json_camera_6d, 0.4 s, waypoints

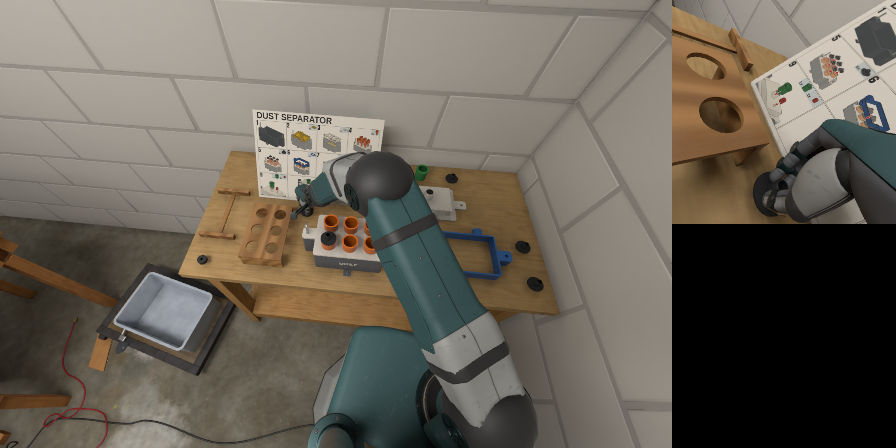R -105 -54 970, 0 53 85, -45 -76 47, 10, tips 16 34 125, 21 59 126, 4 59 126. Base. Head 21 58. Camera 826, 0 -53 -85
{"arm": {"position": [-0.105, -0.054, 0.970], "rotation": [-0.891, 0.386, -0.239, -0.454, -0.758, 0.469], "gripper": 0.010, "thumb": [0.016, 0.034, 0.125], "index": [0.021, 0.059, 0.126], "middle": [0.004, 0.059, 0.126]}, "base": [0.000, 0.000, 0.000], "head": [0.360, 1.017]}

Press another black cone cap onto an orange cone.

{"arm": {"position": [-0.105, -0.061, 0.959], "rotation": [-0.891, 0.386, -0.239, -0.453, -0.758, 0.469], "gripper": 0.000, "thumb": [0.017, 0.046, 0.121], "index": [0.020, 0.052, 0.123], "middle": [0.004, 0.054, 0.124]}, "base": [0.000, 0.000, 0.000], "head": [0.360, 1.017]}
